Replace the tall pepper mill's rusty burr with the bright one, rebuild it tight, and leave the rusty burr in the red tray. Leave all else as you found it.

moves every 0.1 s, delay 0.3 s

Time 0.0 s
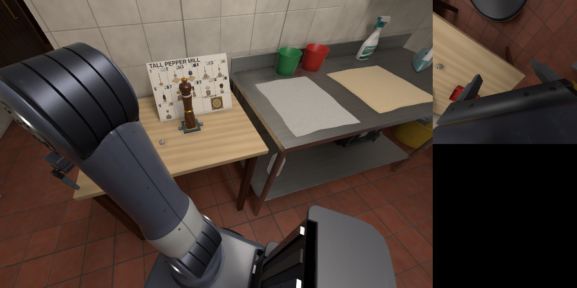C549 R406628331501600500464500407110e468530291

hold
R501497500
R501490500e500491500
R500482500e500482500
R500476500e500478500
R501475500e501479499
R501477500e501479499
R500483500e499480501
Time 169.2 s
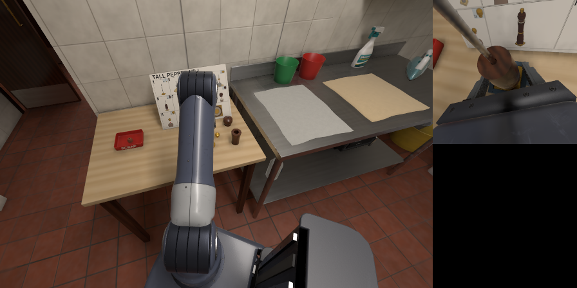C549 R470677432455571555578500563074e494566352

R520481476
R527484472
R533493472
R538502473500500500486
R541507473
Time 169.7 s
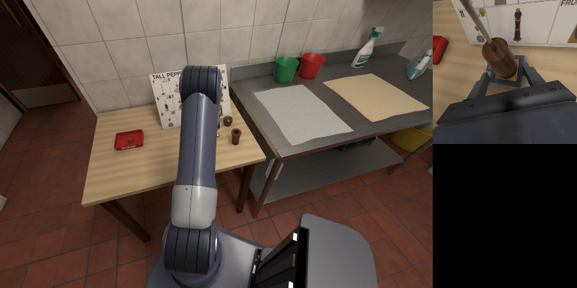C549 R476672425455570555578500563074e497560346

R537508477
R528506482
R517504489
R506502495
hold
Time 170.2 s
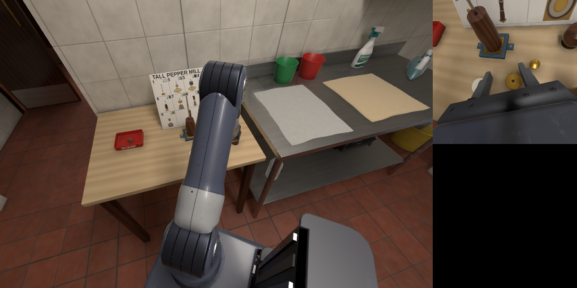C549 R496672411455570556578500563060e510556341

hold
hold
R498508503500500499500
R495517505
R493522506
R494522506
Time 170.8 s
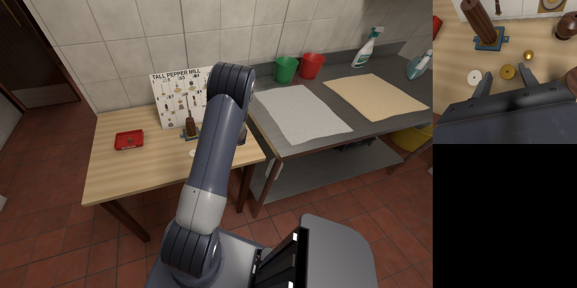C549 R500673408455570555578500563060e513556340

R496516505
R497508503
R498503500
hold
hold
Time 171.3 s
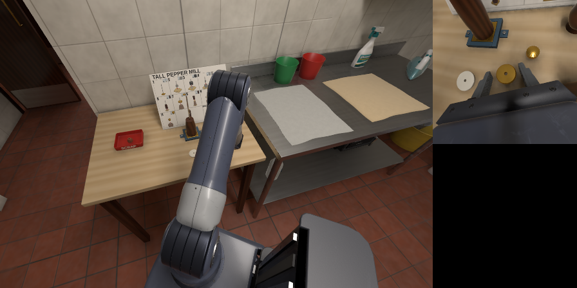C549 R498684411456571555578500563060e513564347

R500499499500500500460
R500499500500500500460
R500499500500500500460
R500500499500500500460
R500500499500500500490
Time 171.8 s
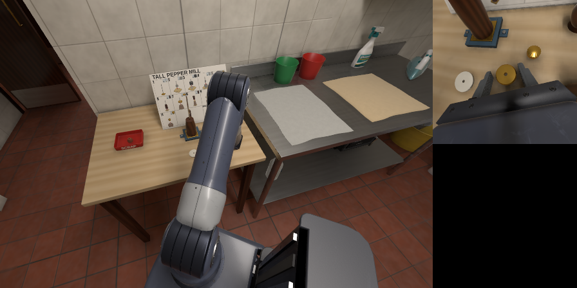C549 R497684411456571555578500563053e513565347

R499500499500500500490
R499500499500500500490
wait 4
R499490499
R499479500
R497466502
R494457504
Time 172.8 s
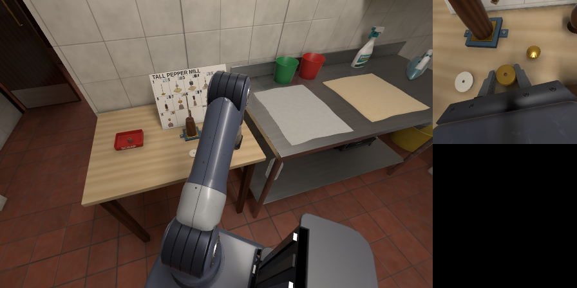C549 R497684411456571555578500563042e513565347

R491452506
R489453508
R488453509
R487453509
R487452509
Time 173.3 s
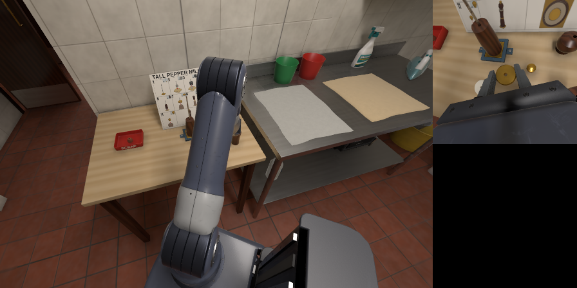C549 R495663413456571555578500563042e508552338

R487452509
R488453509
R487453509
R487453508
R488456508
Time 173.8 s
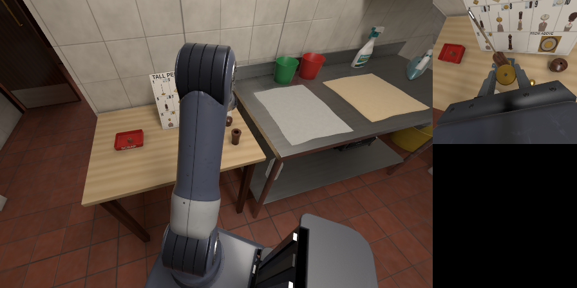C549 R488638419456571555578500563042e501541325

R491465506
R493476504
R496487502
hold
hold
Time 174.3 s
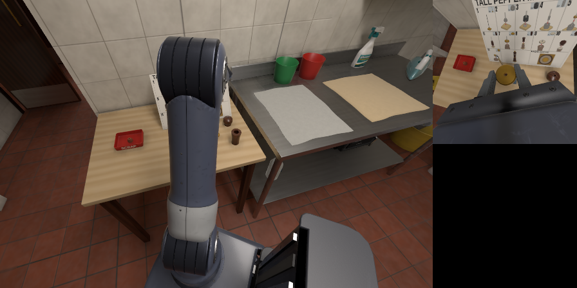C549 R482616423456571555578500563042e497536317

hold
R491500506
R482500512
R477501516
R477502516500500501500
R484506512
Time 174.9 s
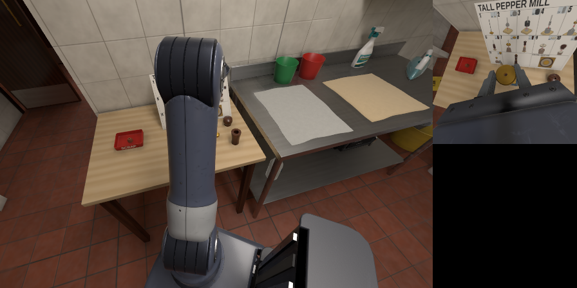C549 R479614425456571555578500563042e496536317

R492509506
R497510501
R499509499
R500505499
hold
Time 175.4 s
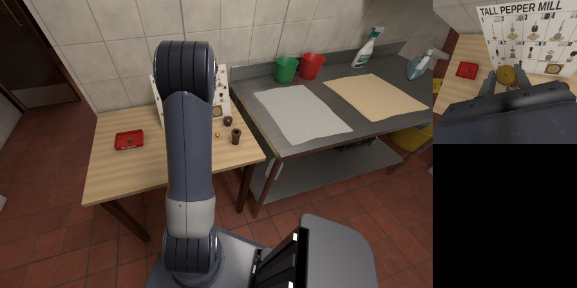C549 R471617432456571555578500563042e493539323

hold
R500510499
R500524499
R500538499
R500547499
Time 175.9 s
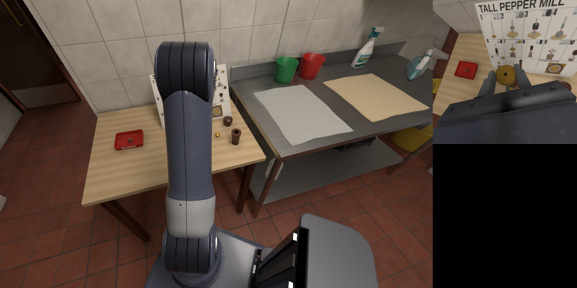C549 R471620432456571555578500563042e493540324

R500551499
R500549499
R500541499
R500532499
R500520499
